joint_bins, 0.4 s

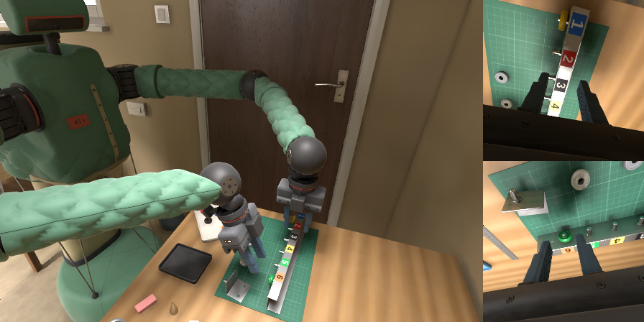R joints 96 40 -102 101 -109 68 -120, 882 -146 74, 42 5 -91, -11 99 0, 35. L joints 93 20 -95 75 93 -86 -29, 922 11 74, 0 0 -100, 99 11 0, 42. Torso joints 511. Camera 1055 -538 580, -42 76 -50, 88 48 0

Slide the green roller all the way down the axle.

133 131 131 135 132 134 129 80 137 139 129 135 134 122 124 97 128
